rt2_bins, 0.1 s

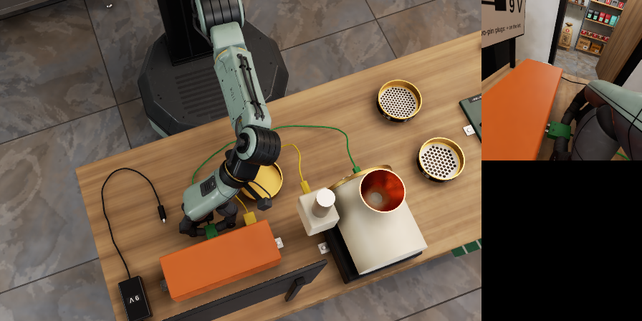R 744 -172 23, 34 -5 -94, -9 -100 2, 9, tips 21 36 128, 24 75 130, 8 54 76, -13 51 68. Base. Camera 1011 -159 1187, -33 8 -94, 30 95 -2

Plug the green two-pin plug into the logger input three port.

0 128 128 128 128 128 128 255 128 131 128 128 126 127 128 128 128 128 128 128 128 128 128
